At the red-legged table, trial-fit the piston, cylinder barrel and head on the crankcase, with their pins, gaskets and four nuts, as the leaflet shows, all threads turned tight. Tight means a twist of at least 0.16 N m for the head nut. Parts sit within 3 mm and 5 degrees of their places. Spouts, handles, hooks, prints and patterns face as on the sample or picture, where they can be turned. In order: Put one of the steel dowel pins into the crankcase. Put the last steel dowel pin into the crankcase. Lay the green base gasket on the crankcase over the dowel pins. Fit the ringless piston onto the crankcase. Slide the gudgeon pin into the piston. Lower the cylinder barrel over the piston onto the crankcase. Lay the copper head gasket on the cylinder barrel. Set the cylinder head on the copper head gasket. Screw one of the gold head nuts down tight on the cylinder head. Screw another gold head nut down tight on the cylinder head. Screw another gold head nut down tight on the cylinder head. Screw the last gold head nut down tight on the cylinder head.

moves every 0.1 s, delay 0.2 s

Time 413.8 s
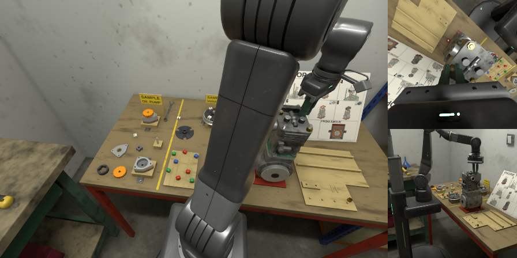C545 R588601360500600500411500454012e522511302 E509546

R500500500500556500500
R500500500500556500500
R500500500500557500500
R500500500500557500500
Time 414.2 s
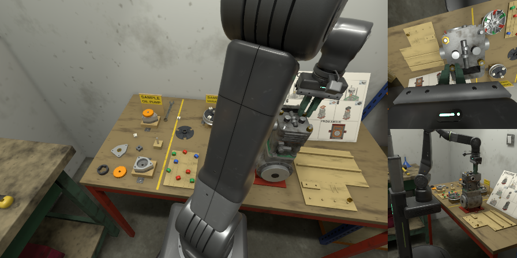C545 R588601360500600500407500536012e523511302 E509546

R500500500500556500500
R500500500500556500500
R500500500500557500500
R500500500500557500500
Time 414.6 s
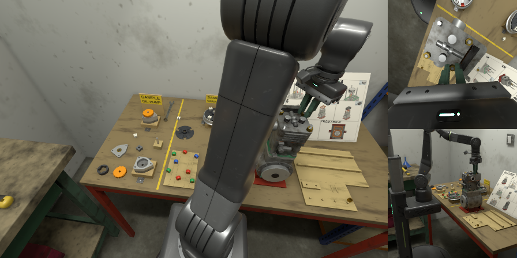C545 R588601360500600500456500590012e523511302 E509546

R500499500500556500500
R500499500500556500500
R500499500500556500500
R500499500500557500500
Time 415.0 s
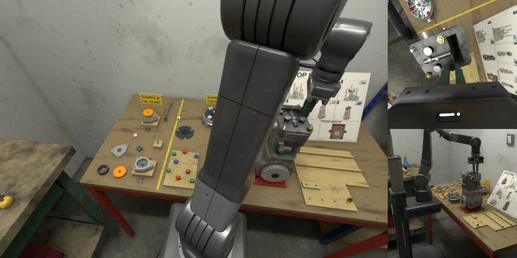C545 R588601360500600500548500588012e522511302 E509546

R500499499500557500500
R500499499500556500500
R500499499500556500500
R500499499500557500500
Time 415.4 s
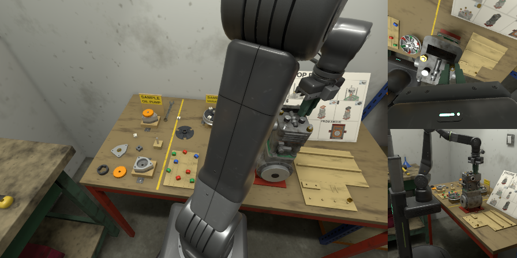C545 R588601360500600500598500522012e523511302 E509546

R500499499500544500500
R499499499500521500500
hold
hold
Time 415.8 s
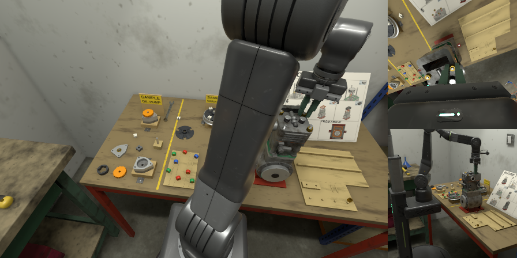C545 R588601360500600500589500454012e523511302 E509546

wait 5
R499499499500500500510
R499499499500500500505
hold
hold
hold
hold
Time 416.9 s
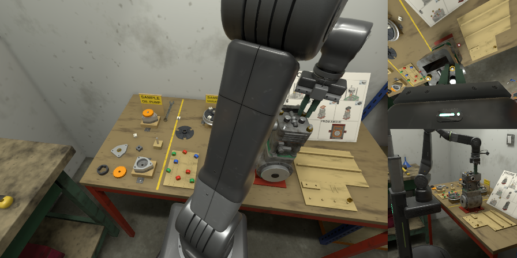C545 R588601360500600500588500452014e522511302 E509546

R499499499500488500500
R499499499500466500500
R500499499500450500500
R500500500500445500500
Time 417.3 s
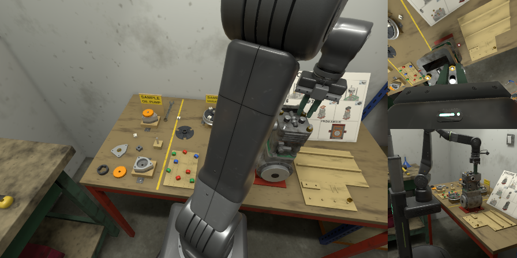C545 R588601360500600500591500459017e522511302 E509546

R499500500500444500500
R499500500500444500500
R499499499500444500500
R499499499500444500500
